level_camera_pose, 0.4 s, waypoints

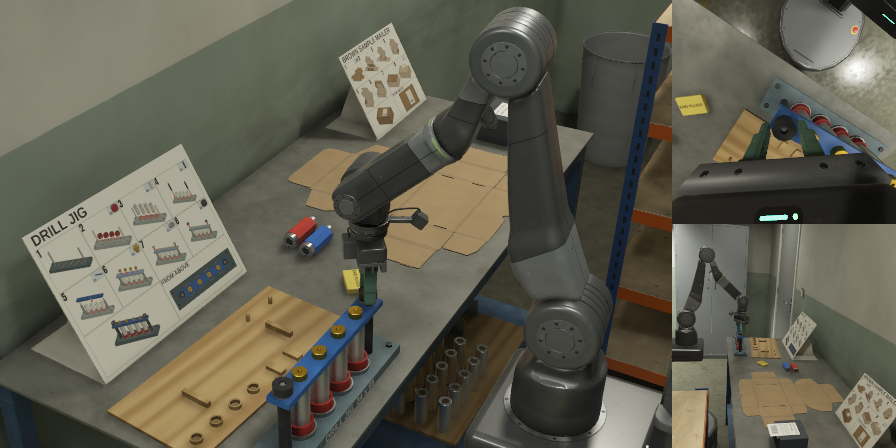R 55 988 1372, 0 100 0, 11 0 -99, 40. Base. Camera 1147, 0 53 85, 100 0 0
R514747593500600500511500401040 B500500500

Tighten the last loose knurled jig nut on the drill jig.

R514747593500600500589500454040
